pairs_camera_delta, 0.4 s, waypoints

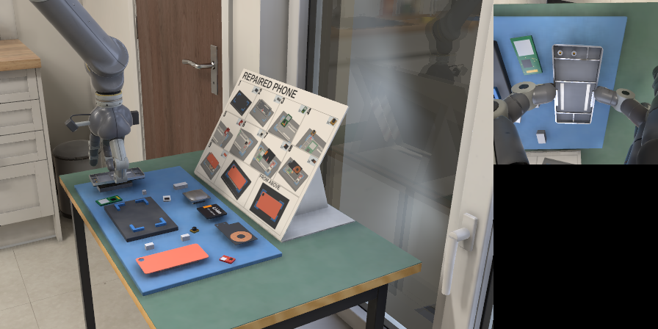R -317 24 1337, -2 93 37, -43 -34 83, 48, tips 0 -37 159, 30 107 170, 0 34 161, -30 107 170. Base. Camera 553, 0 -93 -36

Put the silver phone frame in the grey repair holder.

position x=+26 y=+12 z=-50 rotation rx=-0.1 ry=+24.5 rz=+9.5 grip=-15 thumb thumb_x=+0 thumb_y=+3 thumb_z=-1 index index_x=+0 index_y=+0 index_z=+0 middle middle_x=+0 middle_y=-5 middle_z=-2 ring ring_x=+0 ring_y=+0 ring_z=+0 | base forward=+0 left=+0 turn_left=+0.0
